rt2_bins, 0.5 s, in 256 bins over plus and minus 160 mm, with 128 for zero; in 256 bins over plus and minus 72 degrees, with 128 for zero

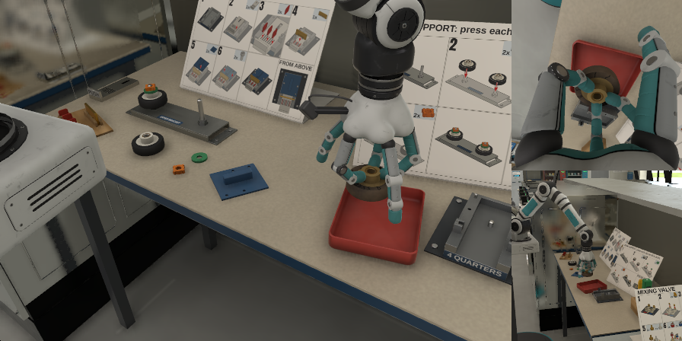R 421 -390 977, 0 0 -100, 83 -56 0, 25, tips 0 -19 131, 89 -29 145, 13 17 132, -13 17 132, -90 -29 145. Camera -155 -517 1402, 71 41 -58, 47 -88 -6

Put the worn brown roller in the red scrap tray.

0 125 123 107 129 128 125 239 128 128 129 128 128 128 127 128 127 129 128 127 129 128 129
